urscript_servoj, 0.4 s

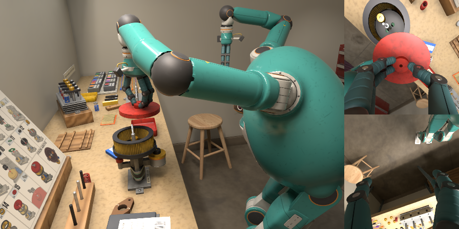R joints 103 135 -53 132 128 -101 -60, 248 -401 1081, 0 0 -100, 0 100 0, 126, tips 0 -75 146, 12 74 147, -12 74 147. L joints 121 76 -69 100 -68 105 34, 473 234 1085, 0 -1 -100, 93 -37 0, 25, tips 0 21 145, 12 -20 146, -12 -22 147. Torso joints 416. Base. Camera 125 1020 1374, 27 -89 -37, -96 -26 -6
servoj([1.8017, 2.3503, -0.9298, 2.2981, 2.2321, -1.7706, -1.0530]) # right
rq_move(0) # right
set_thumb([0.000, -0.075, 0.146]) # right
set_index([0.012, 0.074, 0.147]) # right
set_middle([-0.012, 0.074, 0.147]) # right
servoj([2.1136, 1.3328, -1.2045, 1.7516, -1.1877, 1.8268, 0.5856]) # left
rq_move(204) # left
set_thumb([0.000, 0.021, 0.145]) # left
set_index([0.012, -0.020, 0.146]) # left
set_middle([-0.012, -0.022, 0.147]) # left
set_torso([0.416])
set_base([0.000, 0.000, 0.0000])

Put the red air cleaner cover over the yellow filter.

servoj([1.8014, 2.3501, -0.9309, 2.2976, 2.2310, -1.7705, -1.0539]) # right
servoj([2.0661, 1.5021, -1.1714, 1.7217, -1.2012, 1.8875, 0.3910]) # left
rq_move(234) # left
set_thumb([0.000, 0.001, 0.136]) # left
set_index([0.012, -0.005, 0.141]) # left
set_middle([-0.012, -0.003, 0.141]) # left
set_base([0.000, 0.000, -0.0005])
